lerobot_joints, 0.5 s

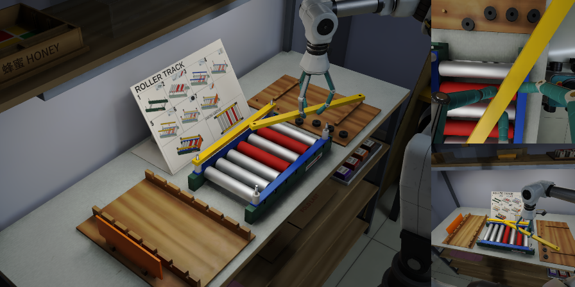R joints 127 54 -113 110 -73 87 79, 466 -200 987, 1 -1 -100, -89 45 -1, 37, tips 0 -16 201, 25 15 200, -25 15 200. Torso joints 280. Base. Camera -110 938 1815, 51 -61 -61, -77 -64 -1
{"j1.pos": 126.8, "j2.pos": 53.6, "j3.pos": -112.6, "j4.pos": 109.7, "j5.pos": -72.7, "j6.pos": 87.4, "j7.pos": 79.0, "grip.pos": 21, "thumb_x.pos": 0.0, "thumb_y.pos": -15.9, "thumb_z.pos": 201.5, "index_x.pos": 25.0, "index_y.pos": 15.1, "index_z.pos": 199.8, "middle_x.pos": -24.9, "middle_y.pos": 14.9, "middle_z.pos": 199.9, "t1.pos": 280.1, "forward.pos": 0.0, "left.pos": 0.0, "turn_left.pos": 0.0}

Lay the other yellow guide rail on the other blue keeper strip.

{"j1.pos": 124.6, "j2.pos": 37.9, "j3.pos": -107.3, "j4.pos": 113.0, "j5.pos": -68.6, "j6.pos": 83.0, "j7.pos": 74.6, "grip.pos": 12, "thumb_x.pos": 0.0, "thumb_y.pos": -8.4, "thumb_z.pos": 199.5, "index_x.pos": 22.4, "index_y.pos": 10.4, "index_z.pos": 198.8, "middle_x.pos": -22.2, "middle_y.pos": 10.2, "middle_z.pos": 199.0, "t1.pos": 280.3, "forward.pos": 0.1, "left.pos": -0.1, "turn_left.pos": 0.0}
